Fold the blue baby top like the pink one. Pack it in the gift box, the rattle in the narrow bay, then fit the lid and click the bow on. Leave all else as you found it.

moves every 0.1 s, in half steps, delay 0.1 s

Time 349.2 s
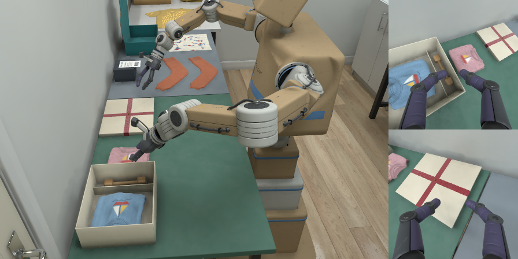C538 R433706600451573452449521584051t500466646i500534646e519631645 L449686458444573539538480591028t500523646i500478647e534617399

R502498500 L493516582
L493516580
L493514578
L493514576e454500558
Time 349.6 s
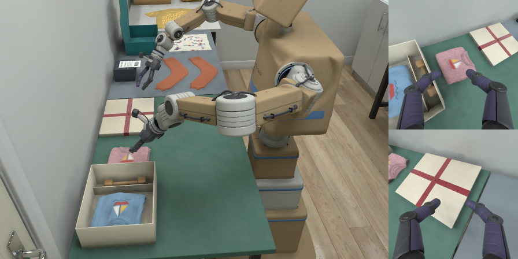C538 R433706600451573452449521584051t500466646i500534646e519631645 L447690476444573539537480591050t500534646i500467647e523617409

L493516576
L489520582
L487526587
L485528587
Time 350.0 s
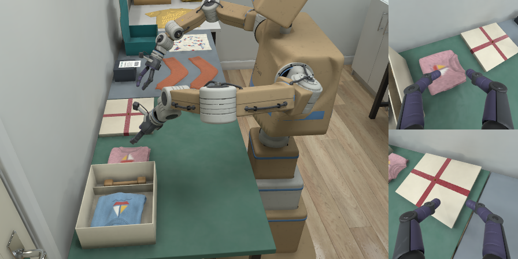C538 R433706600451572452449521584051t500466646i500534646e519631645 L444694493444573539537481591051t500534646i500467647e513618422

L485528589
L485528589
L485528589
L485528587
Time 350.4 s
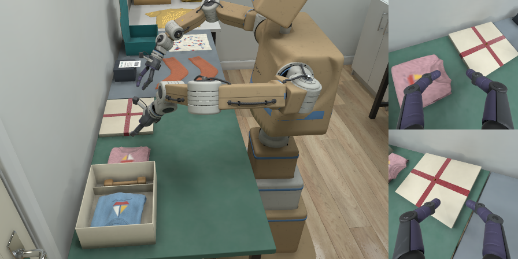C538 R433706600451572452449521584051t500466646i500534646e519631645 L440701512444573539537480591051t500534646i500467647e505624439

L485528589
L485528587
L487524579
L492514550
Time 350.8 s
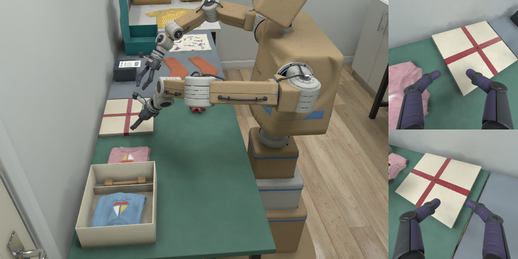C538 R433706600451572452449521584051t500466646i500534646e519631645 L437708531444573539537480591051t500534646i500467647e503631458

L499502516
L502498496
hold
R500500498 L502500496
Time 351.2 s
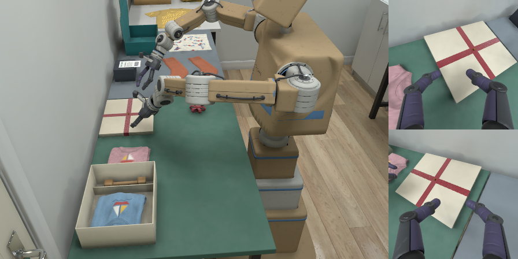C538 R433706600451572452449521584051t500466646i500534646e519631645 L436709536444573539537480591051t500534646i500467647e503634466

R494514496 L496508498
R488528492 L490520498
R484534493 L488526498
R482536493498500500500 L488530498
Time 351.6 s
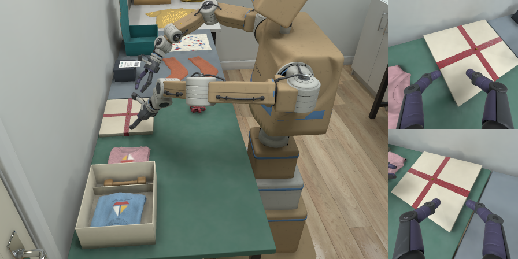C538 R431711600451573451449522583051t500466646i500534646e517633643 L434713536444573539537480591051t500534646i500467647e503636467

R484534493 L490528498502500502500
R486534493 L490526498
R490526494 L494522496
R496518496 L498516496
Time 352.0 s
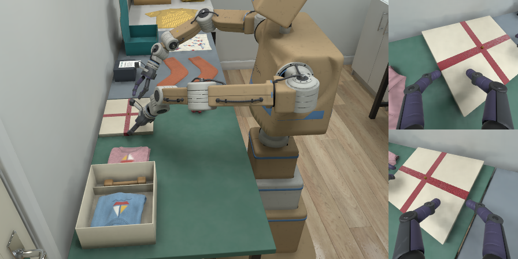C538 R427719598452572450449523583051t500466646i500534646e514640637 L431719536444573539538480590051t500534646i500467647e505642470

R500514498 L500514498
R502514498 L500512498
R502506498 L502508498
hold
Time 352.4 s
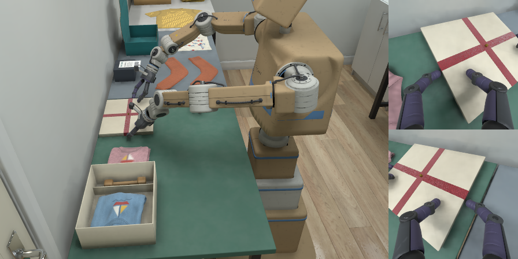C538 R426723598451572451449523583051t500466646i500534646e512643635 L430723536444573540538480590051t500534646i500467647e506645472

hold
R502500496 L504502498
R502504496 L504506500
R504502494 L504506502
R504498494 L504506502t500501501
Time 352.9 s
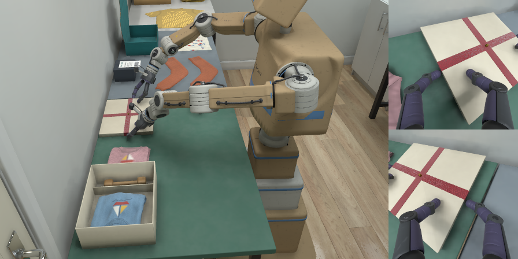C538 R426723598451572451449522583051t500466646i500534646e512644634 L430723536443572540538479590051t500534645i500467647e506646473

R502498492 L504506504
R502498492 L504506506
R504498492t500499501 L504506506
R504498492 L504506506
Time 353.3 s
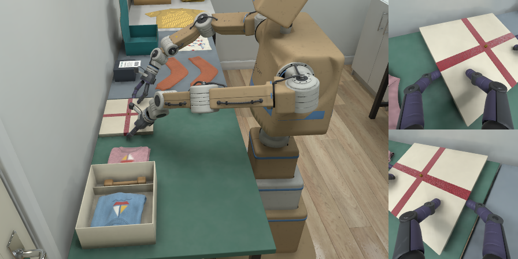C538 R426723597451572451449523583051t500466646i500534646e512645633 L430723537443572540538479590050t500533646i500466647e506647474

hold
Lt500503502
Ri500498500 L506506502
hold
hold
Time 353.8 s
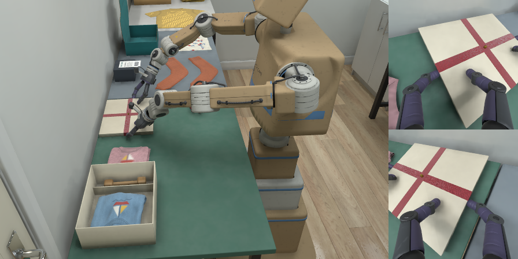C538 R426723596451572451449523583053t500466646i500535647e512645633 L430723538443572540537479590053t500535647i500464647e507647475

R502498494i500497500 L506506504t500502500i500503499
R502498492 L506504506
R504498490t500499500 Li500504499
R504498490i500496500 L506502506
R504498490 L506500508t500497500
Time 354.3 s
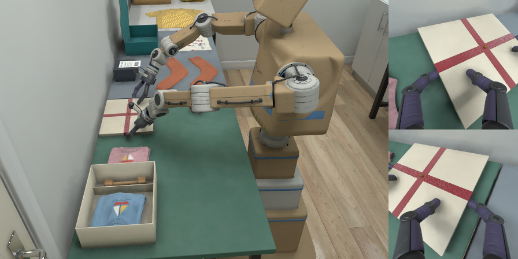C538 R426723596451572451450523583054t500466646i500536647e512644633 L430723538443572540537479590055t500535646i500463646e507647476

R504496490t500501500i500497500 L506500508t500493499i500510499
R504496490t500505499i500492499 Lt500490498i500517498
Rt500507499i500490499 Lt500489498i500521497
hold
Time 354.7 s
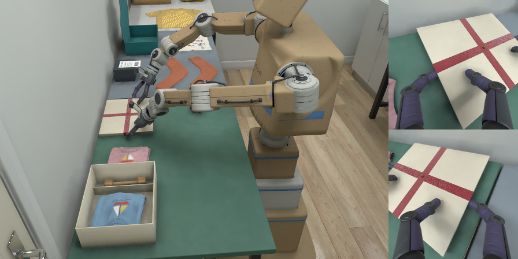C538 R426723596451572451450522584054t500467646i500538647e512644634 L430723539443572539537479591054t500532646i500461646e507647477

Lt500492498i500519497
L506500504t500495499i500515498
R504494492 L506498504t500498500i500512499
R504490492t500501500i500491499 L508494504t500499500i500510499
R504486492i500493499 L510490504t500501500i500509499
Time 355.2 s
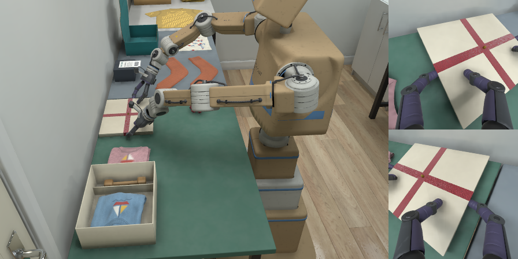C538 R426723596451572451450522584050t500471646i500538647e512644634 L430723539443572539537480591051t500529645i500462646e507647477

R506484492t500498500i500494499 L510486504i500508499
R508484492t500495500i500496500 L508486504
R508484492i500494500 L508486502500502500500
Ri500492500 L506488502t500499500i500509499
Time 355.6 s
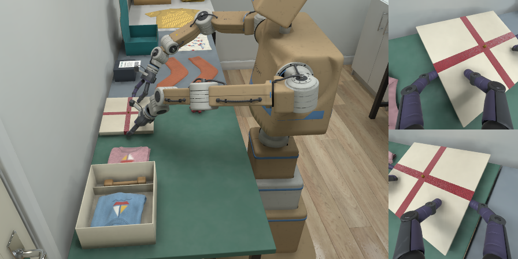C538 R427721596451572451450522584056t500468646i500540647e512642635 L430721539443573539537480591051t500530645i500462646e506645476

Ri500490500 Li500510499
Ri500489499
Ri500488499 Li500509499
R504494492i500487499 L508494504t500501501i500508500
R508488492i500487499 L510488504i500507500
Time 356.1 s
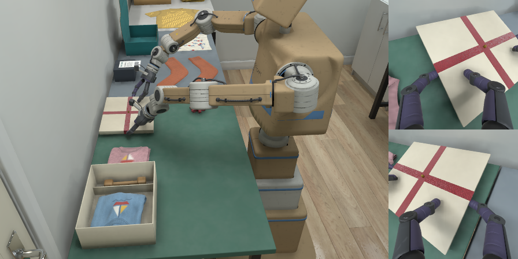C538 R427721596451572451450522584056t500466646i500539647e513642636 L430720539444573539537480591050t500529645i500462646e506644475

R510480490i500487498 L510482506t500502500i500506500
R512476488500500500500i500486498 L512478508502502498500t500501500i500508500
R514476487 L512476506t500499500i500512499
R517474485500500498500i500486498 L516472501502504498500t500495499i500519498
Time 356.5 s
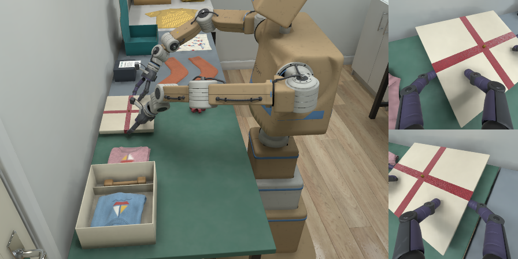C538 R428718595451572452450522584054t500466646i500537647e513639637 L432718539444573539537480591056t500531646i500458647e505642474

R521468479498500498500 L518470495t500489497i500528495
R523466477498500498500i500485498 L518468493502506500500t500487496i500532493
R523466475498500498500 L518468495t500494498i500525495
R523466475498500498500i500482498 L518466495502506498500t500503501i500516497
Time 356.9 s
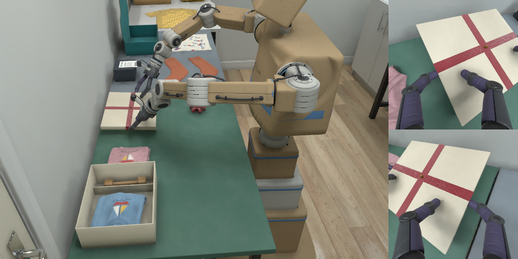C538 R431713594450573453453522585056t500466646i500538647e516635641 L434713537445574539538480590040t500521643i500464646e504637469

R523468473498500500500 L518466497502508498500t500507502i500510499
R523468475498500500500i500480497 L520468497502508498500t500509502i500507499
R525468473498500498500i500479497e502478502 L518468495502506498500t500507502i500506500
R525468471498500498500i500479497 L518470489502506498500t500505501i500506499
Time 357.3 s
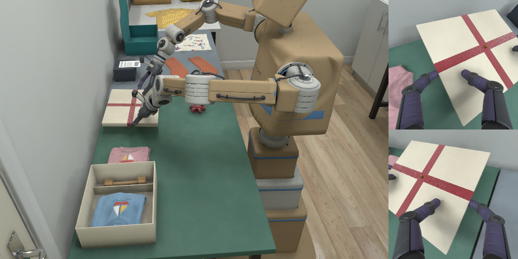C538 R436707591450574455455523587054t500466646i500537647e519630644 L437707534447574541541480589049t500527644i500461646e503631462

R525472467498502500500i500480497 L517472485502508498500i500510500
R525474465500502500500 L517474483502508500500t500498499i500517498
R525472463500502500500 L515474483502508500500t500491498i500527496
R525474463498502500500i500485497 L515474481502508500500t500484495i500538491
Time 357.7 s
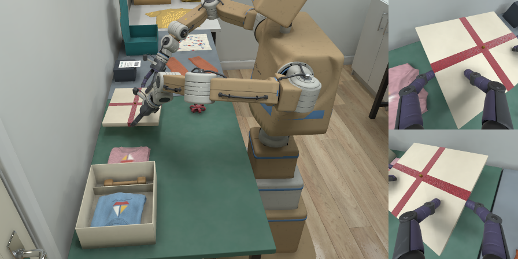C538 R440703587449574456458523588049t500466646i500532647e520627645 L439703530449575542543480588057t500529645i500456647e503627457

R525474465498502500500 L517474483504508498500t500485495i500541489
R525472463498502500500i500485497 L517474485504508498500t500495499i500530493
R524472459498502500500i500482496 L518472487502510500500t500506503i500517498
R524472459496502500500i500480496 L518474487502510500500t500512504i500507500
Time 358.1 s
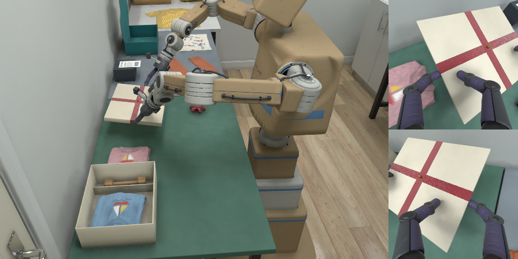C538 R445699583447574459462522590054t500466646i500537647e520624646 L442698525451575544545479587029t500514641i500469645e504623450

R526474459498502500500i500479496 L518474487502510500500t500512503i500505500
R524476459498502500500i500479496 L515476483502508500500t500508502i500507499
R524478459498502500500 L515480479502508500500t500505501i500508499
R524480457498504500500i500482497 L515482479502510500500
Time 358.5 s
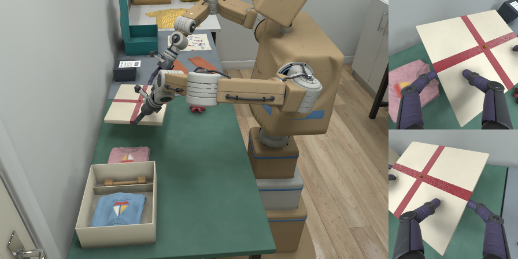C538 R449694576446574461465523591051t500466646i500534646e520621645 L444694520453575546549479585051t500527645i500460647e505620443

R524480457498504500500 L513482477502510498500t500499500i500515499
R524482457498504500500 L513482477502510500500
R524482457498504500500i500485498 L515480477502510500500
R524480457498504500500i500486498 L515480477502510500500
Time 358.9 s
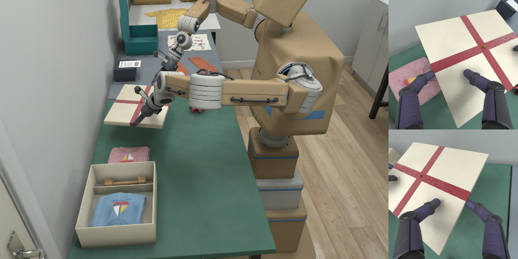C538 R454691570445574463469523592048t500466646i500531646e518619641 L446691513455575548553479582055t500528645i500456646e507618436

R525482461498504500500i500486498 L513484479
R517486471i500486498 L510488490502506500500
Ri500487498e493492486
hold
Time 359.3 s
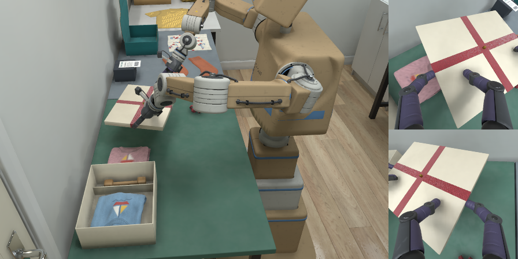C538 R458689564443574465473524593049t500466646i500532646e515616637 L448689508457575550556479580055t500528645i500456646e509616431

Ri500487498
Ri500488498
B500503503
B500514513
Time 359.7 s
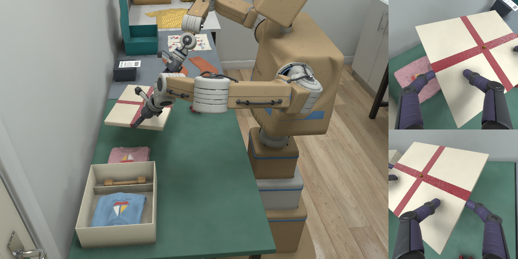C538 R458689564443575465473524593050t500466646i500532647e515615637 L448689508457575550556479580055t500528645i500456646e510616431

Ri500488498 B500529526
Ri500489498 B500543539
L506496496 B500551547
B499556551
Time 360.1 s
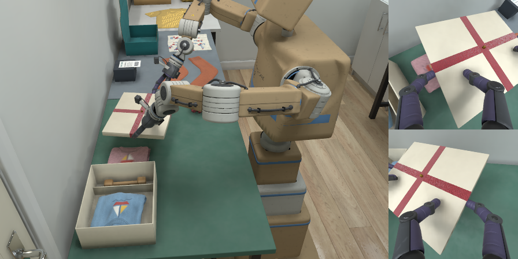C538 R456689544446574461466524591050t500466646i500533647e508615620 L450689488454575547551479584054t500528645i500457646e517616414

B499553548
B500543540
B500531529
B500515514
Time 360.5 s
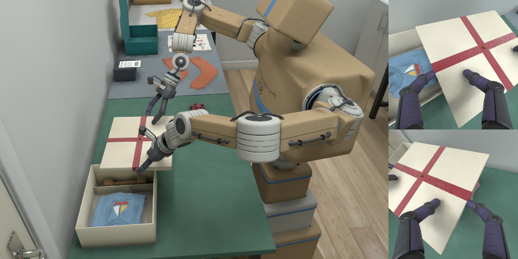C538 R456688501452575454453523585051t500466646i500533647e496615584 L459689444447575540538479590054t500528645i500457647e536616382

Ri500489498
hold
hold
hold
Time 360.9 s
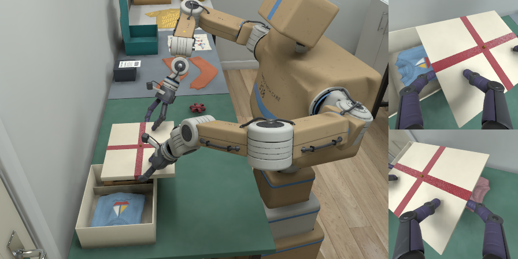C538 R456689498453575452452524584052t500466646i500534646e495615583 L460689442447575539537479591053t500528645i500458647e537616381

hold
hold
hold
R505498476i500487498 L504498491
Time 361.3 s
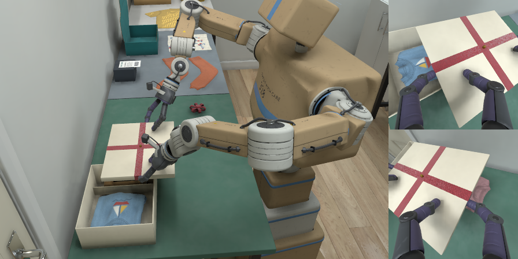C538 R456689498453575453452524584052t500466646i500534646e495615582 L460689441447575539537479591053t500528645i500458647e537616380

R507500456 L505500473
R507502446 L508502461
R506502446 L507502463
R508502449498498502500 L507502465
